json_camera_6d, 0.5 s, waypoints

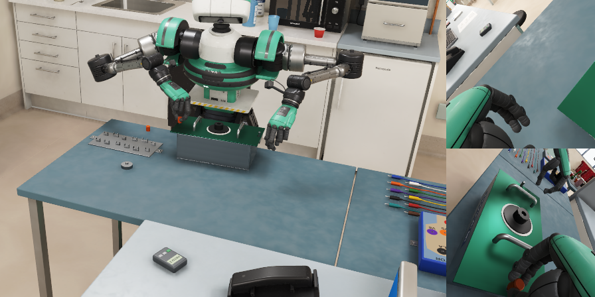R -156 -114 1931, -2 92 38, 88 20 -43, 7, tips 15 35 124, 24 55 125, 6 58 125, -10 42 56, -22 42 51. L 173 -14 1791, -6 90 44, 54 -35 77, 23, tips 15 -28 125, 24 -66 125, 6 -66 126, -10 -40 66, -22 -39 60. Base. Camera 1750, 6 -89 -45
{"right": {"position": [-0.156, -0.114, 1.931], "rotation": [0.479, -0.325, 0.815, 0.877, 0.204, -0.435], "gripper": 0.007, "thumb": [0.015, 0.035, 0.124], "index": [0.024, 0.055, 0.125], "middle": [0.006, 0.058, 0.125], "ring": [-0.010, 0.042, 0.056], "little": [-0.022, 0.042, 0.051]}, "left": {"position": [0.173, -0.014, 1.791], "rotation": [-0.840, -0.281, 0.464, 0.540, -0.345, 0.768], "gripper": 0.023, "thumb": [0.015, -0.028, 0.125], "index": [0.024, -0.066, 0.125], "middle": [0.006, -0.066, 0.126], "ring": [-0.010, -0.040, 0.066], "little": [-0.022, -0.039, 0.060]}, "base": [0.000, 0.000, 0.000]}

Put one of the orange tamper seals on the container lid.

{"right": {"position": [-0.155, -0.108, 1.934], "rotation": [0.479, -0.325, 0.816, 0.878, 0.204, -0.434], "gripper": 0.000, "thumb": [0.016, 0.046, 0.120], "index": [0.023, 0.050, 0.123], "middle": [0.006, 0.052, 0.123], "ring": [-0.011, 0.042, 0.057], "little": [-0.021, 0.042, 0.051]}, "left": {"position": [0.173, -0.014, 1.791], "rotation": [-0.840, -0.281, 0.464, 0.540, -0.345, 0.768], "gripper": 0.023, "thumb": [0.015, -0.028, 0.124], "index": [0.024, -0.066, 0.126], "middle": [0.006, -0.066, 0.126], "ring": [-0.010, -0.040, 0.066], "little": [-0.021, -0.039, 0.060]}, "base": [0.000, 0.000, 0.000]}
